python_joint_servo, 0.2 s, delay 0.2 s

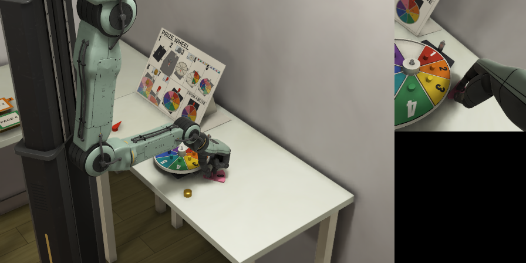R joints -59 -18 103 -2 -48 3, 259 322 27, 0 0 -100, 56 83 0, 0, tips 20 42 148, 22 68 150, 8 53 84, -13 48 74. Torso joints 811. Base. Camera 735 -1331 1367, -25 79 -56, 95 30 0
arm.servo_j([-1.021, -0.315, 1.789, -0.029, -0.831, 0.055])
arm.gripper.move(0.000)
arm.move_thumb(0.020, 0.042, 0.148)
arm.move_index(0.022, 0.068, 0.150)
arm.move_middle(0.008, 0.053, 0.084)
arm.move_ring(-0.013, 0.048, 0.074)
torso.move(0.811)
base.move(0.000, 0.000, 0.000)

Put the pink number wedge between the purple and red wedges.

arm.servo_j([-0.973, -0.312, 1.902, 0.163, -0.964, -0.269])
arm.move_thumb(0.020, 0.048, 0.147)
arm.move_index(0.023, 0.062, 0.148)
arm.move_middle(0.008, 0.053, 0.078)
arm.move_ring(-0.013, 0.050, 0.070)
